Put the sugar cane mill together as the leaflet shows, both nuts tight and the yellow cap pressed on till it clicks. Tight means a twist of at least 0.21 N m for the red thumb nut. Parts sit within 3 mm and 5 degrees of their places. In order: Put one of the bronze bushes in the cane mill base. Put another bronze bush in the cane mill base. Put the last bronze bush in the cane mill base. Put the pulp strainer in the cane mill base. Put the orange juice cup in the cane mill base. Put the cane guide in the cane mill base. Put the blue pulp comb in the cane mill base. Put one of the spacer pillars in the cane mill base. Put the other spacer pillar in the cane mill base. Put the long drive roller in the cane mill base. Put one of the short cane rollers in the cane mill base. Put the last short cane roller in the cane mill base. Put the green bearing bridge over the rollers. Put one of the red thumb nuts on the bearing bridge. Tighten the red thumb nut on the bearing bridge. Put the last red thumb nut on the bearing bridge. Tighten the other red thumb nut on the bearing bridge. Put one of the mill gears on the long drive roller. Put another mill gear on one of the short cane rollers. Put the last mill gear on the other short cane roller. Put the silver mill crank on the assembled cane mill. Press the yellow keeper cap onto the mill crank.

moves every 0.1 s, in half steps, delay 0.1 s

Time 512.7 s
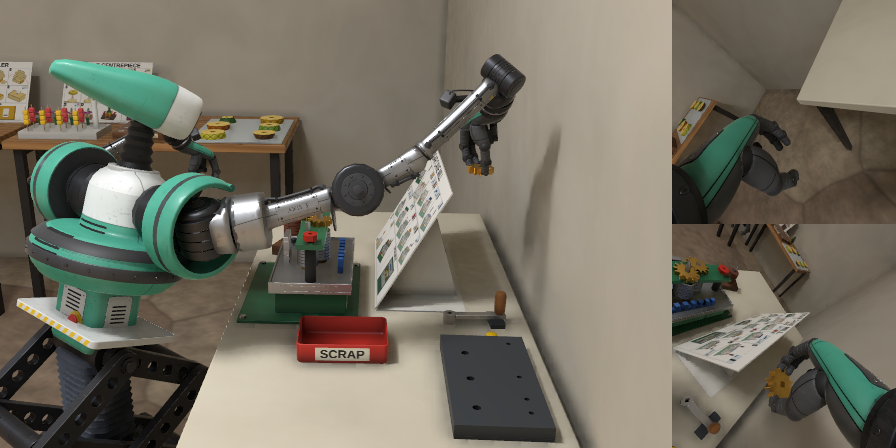C519 R570594613516599505474499597038t515518624i523570625m506571625r490543556l478542551e509595572 L406644754500600500433500425038t516480624i524427626m506427625r490460566l478460559e319630706

R464510506499490502500e506534471
R462500508502488501500
R458504504500490500500
R458502501500490500500
R459502505502490501500e500516472
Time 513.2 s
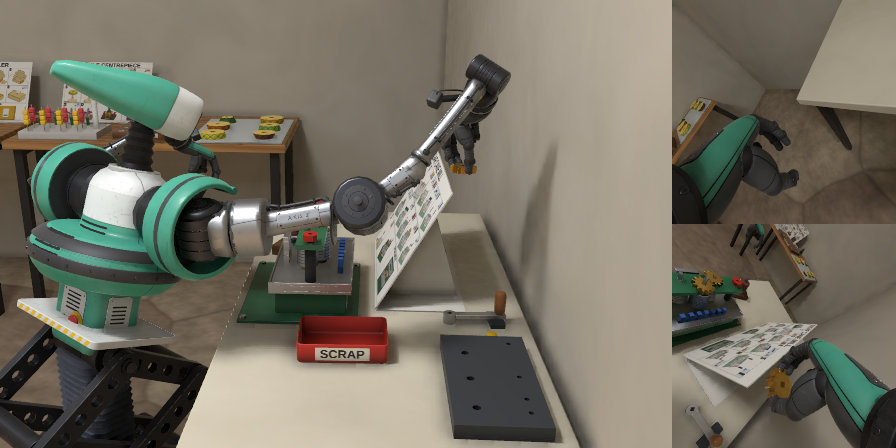C519 R561594615516599506466499594038t515518624i523570625m506571625r490543556l478542551e510601566 L407644754500600500433500425038t516480624i524427626m506427625r490460566l478460559e319631706

R462504505502488501500e497514469
R462506505502488501500e497508466
R461504504500490500500t499516497i500493498e496510471
R459504505500490500500e496508473
R459504505500490500500
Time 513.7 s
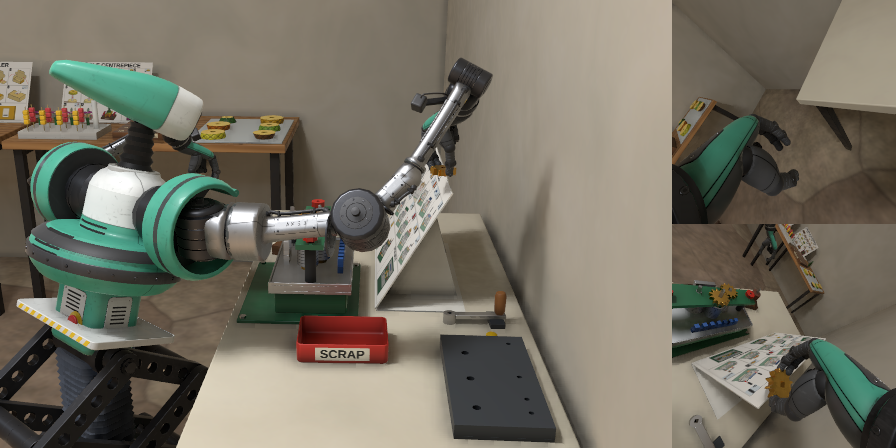C519 R551596616515598508457499590038t515518624i523570625m506571625r490543556l478542551e509605558 L407644754500600500433500425038t516480624i524427626m506427625r490460566l478460559e319631706

R461504507502490501500
R462504505502490501500
R462504505500488503500
R462504505499488502500
R461504507500488500500
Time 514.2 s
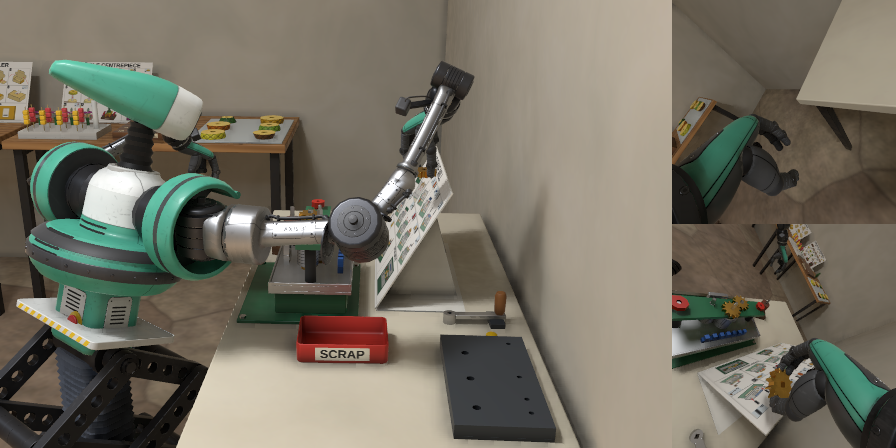C519 R542597618514599510449498586038t514518624i523570625m506572625r490543556l478542551e509608554 L406644754500600500433500425038t516480624i524427626m506427625r490460566l478460559e319631706

R462504505500490500500
R475502503t501516497m499491497
hold
hold
hold
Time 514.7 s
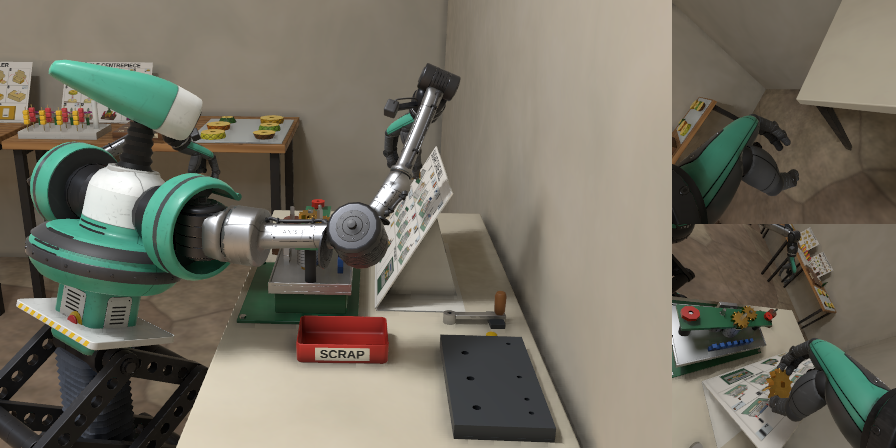C519 R535598619513599510444499583038t514518624i523570625m506572625r490543556l478542551e508609552 L406644754500600500433500425038t516480624i524427626m506427625r490460566l478460559e319631706

R485500503500496500500
R469502503500492500500
R459504505500490500500
R459504505500488500500
R462504505500488500500
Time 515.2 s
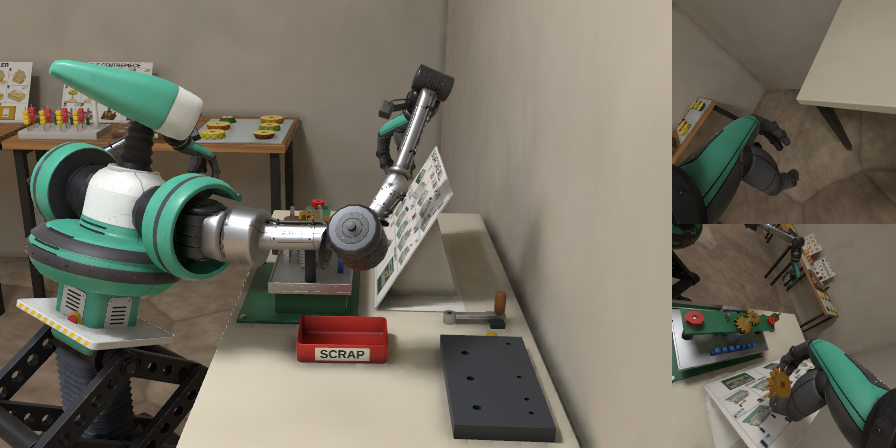C519 R529599620512599511440499580038t514518624i523570625m506572625r490543556l478542551e508610550 L406644754500600500433500425038t516480624i524427626m506427625r490460566l478460559e319631706

R462504505502490501500
R461504507502490501500
R461506507500490500500t502516497
R461504507500488500500
R462504505500490500500e496500489
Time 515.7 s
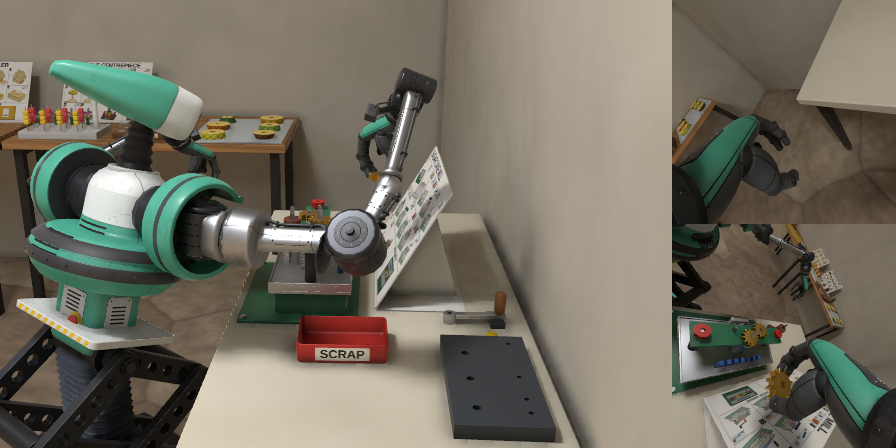C519 R520601622511599513433498574038t514518624i523570625m506571625r490543556l478542551e507611549 L406644754500600500433500425038t516480624i524427626m506427625r490460566l478460559e319631706

R462504505500490500500e496498489
R461504504500490500500
R459506505502488501500
R461504507502490501500
R461504507500490500500
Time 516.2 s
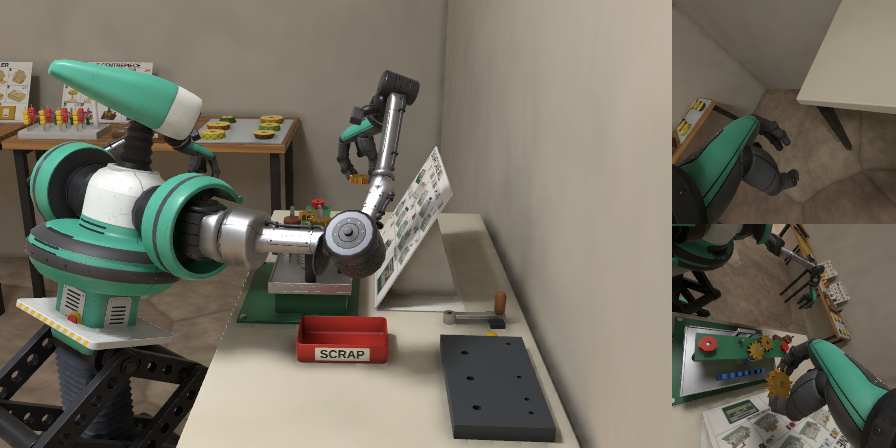C519 R511602624510598514426498568038t515518624i523570625m506571625r490543556l478542551e507611547 L406644754500600500433500425038t516480624i524427626m506427625r490460566l478460559e319631706

R462504505500490500500
R461504507500488500500
R464504506500490500500
R476502504
hold
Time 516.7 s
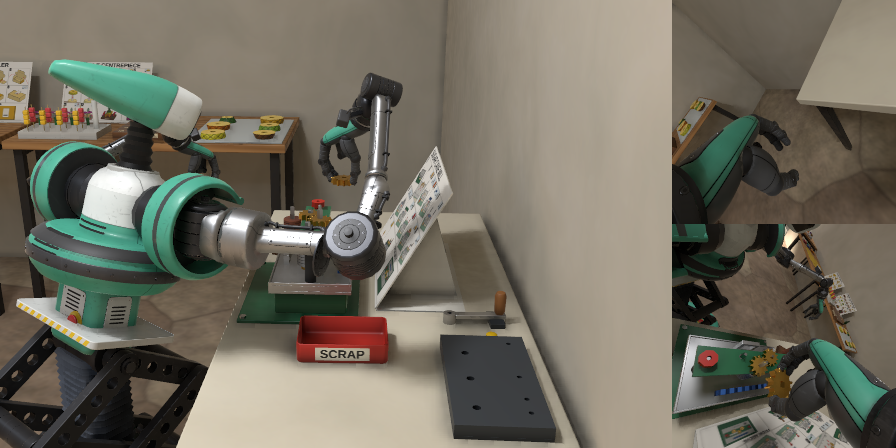C519 R501604625509598515421498561038t515518624i523570625m506571625r490543556l478542551e507612547 L406644754500600500433500425038t516480624i524427626m506427625r490460566l478460559e319631706

hold
hold
B499499496
B495498483
B489496465
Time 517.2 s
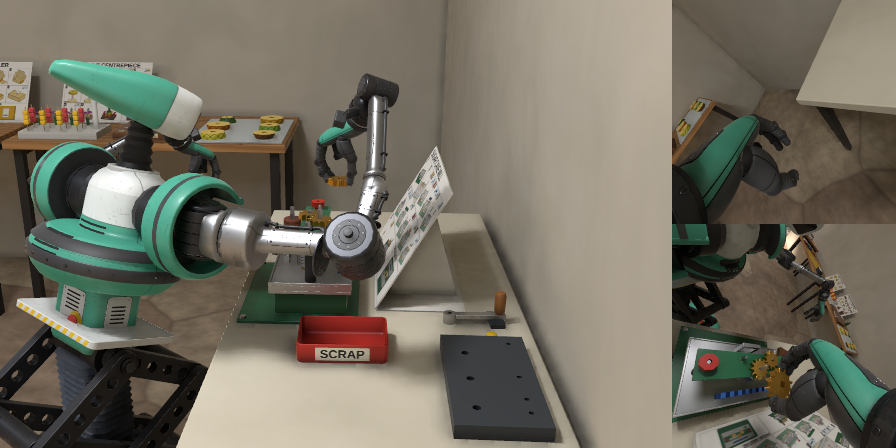C519 R500604625509598515421498561038t515518624i523570625m506571625r490543556l478542551e507612546 L408644753500600500433500426038t516480624i524427626m506427625r490460566l478460559e319631706

R499498494502498501500 B483494447
B480493436
B479493431
R498498499 B480493434
B482494443
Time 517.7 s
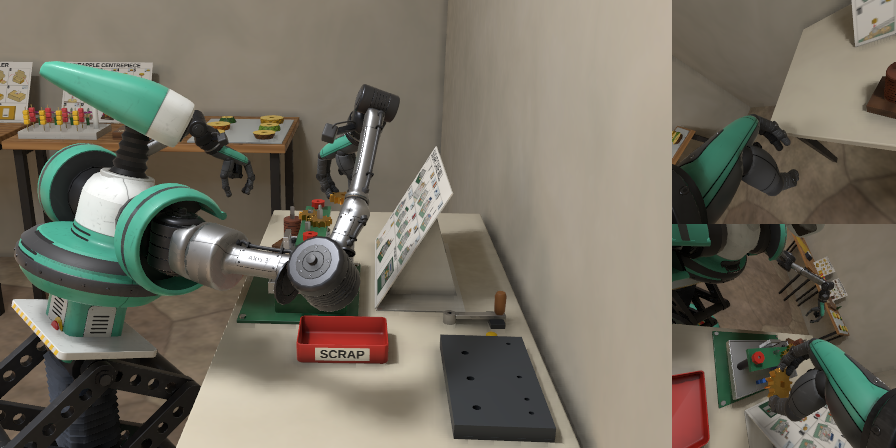C519 R501604592511598513433497575038t515518624i523570625m506571625r490543556l478542551e494612517 L435644736500600500420500440038t516480624i524427626m506427625r490460566l478460559e337631707

Rt500516497i500493499 B487495458
B493497477
hold
hold
hold
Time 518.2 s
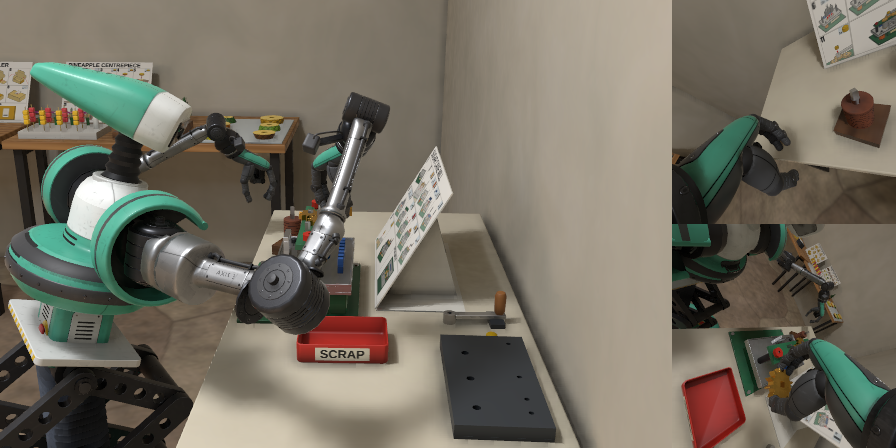C519 R499604575512598512441497581038t515518624i523570626m506571625r490543556l478542551e481612498 L448644725500600500414500449038t516480624i524427626m506427625r490460566l478460559e350631706

hold
hold
hold
hold
hold
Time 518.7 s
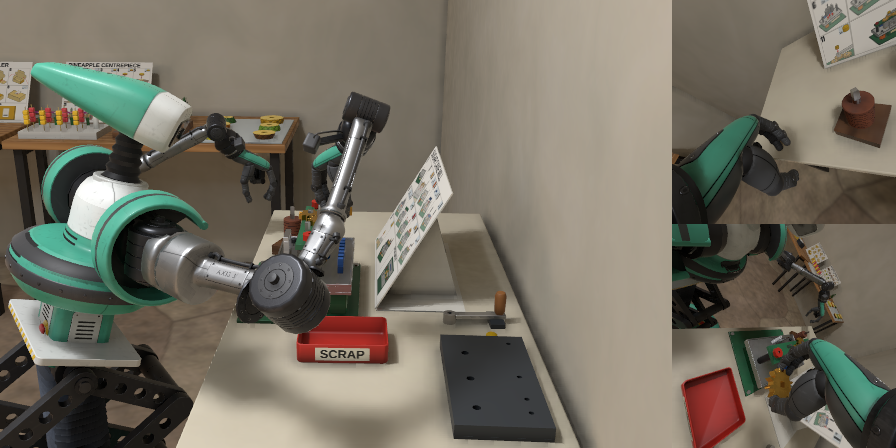C519 R499604575513598512441498581038t515518624i523570626m506571625r490543556l478542551e481612498 L448644726500600500414500449038t516480624i524427626m506427625r490460566l478460559e350631706

hold
hold
R484508541
R469518586
R460526615
R462524613500502500500
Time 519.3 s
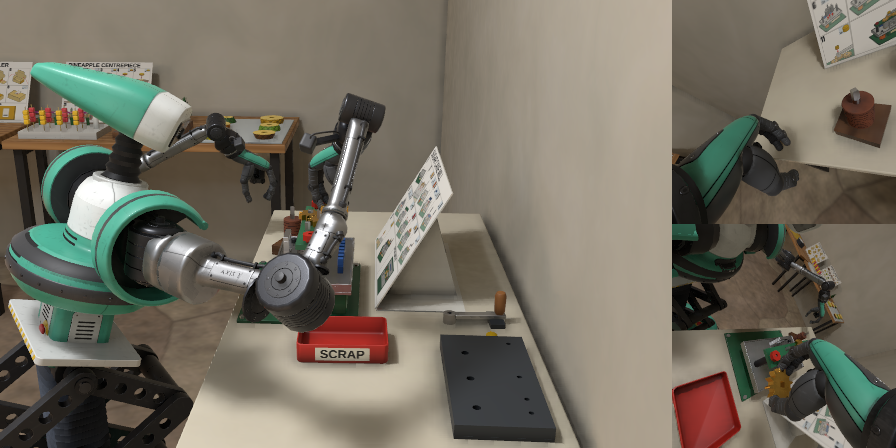C519 R496606583512599512441498581038t515518624i523570626m506571625r490543556l478542551e485613503 L448644725500600500414500449038t516480624i524427626m506427625r490460566l478460559e350631706

R460524612e534504575
R460522609e530502577
R458524611e527500581
R462524606e521502579
R472534578e512508551
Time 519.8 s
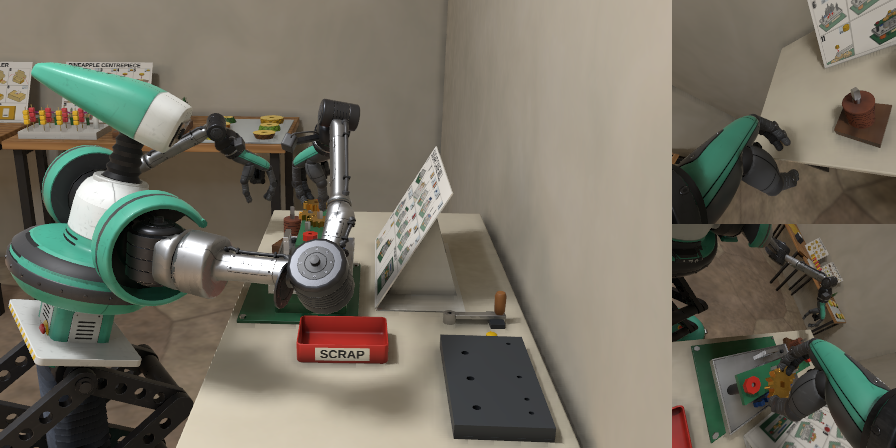C519 R487612611512599511442498581038t515518624i523570626m506571625r490543556l478542551e493615522 L448644726500600500414500449038t516480624i524427626m506427625r490460566l478460559e350631706

R484538544
R493534518
R496518507t499516497
hold
R499500502
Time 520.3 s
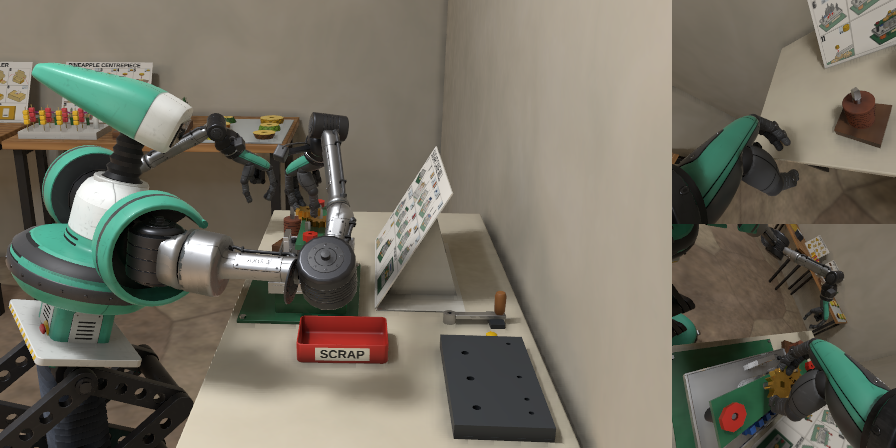C519 R483620622513599512442498581038t515518624i523570626m506571625r490543556l478542551e495617529 L448644726500600500414500449038t516480624i524427626m506427625r490460566l478460559e350631706

hold
hold
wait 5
R500498497
hold
hold
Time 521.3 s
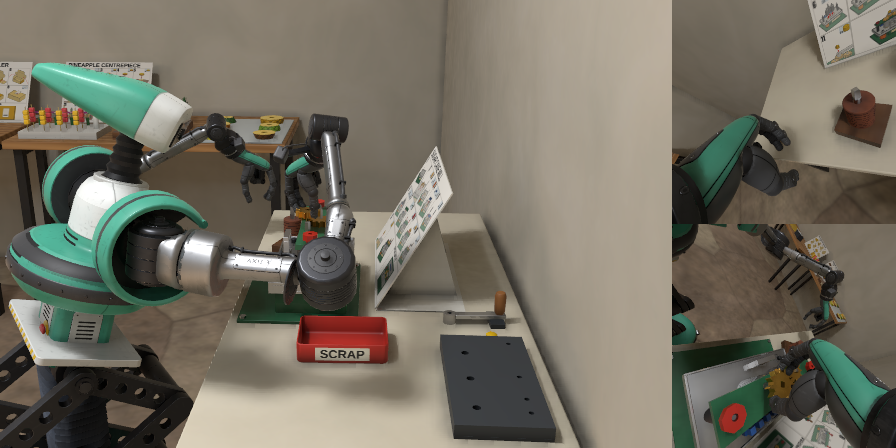C519 R483620622513598512442498581038t514518624i523570626m506571625r490543556l478542551e495617529 L448644726500600500414500449038t516480624i524427626m506427625r490460566l478460559e350631706

hold
R497504500502504501500
R496510502503504500500
R496514502503504500500
R498514499
R500512500
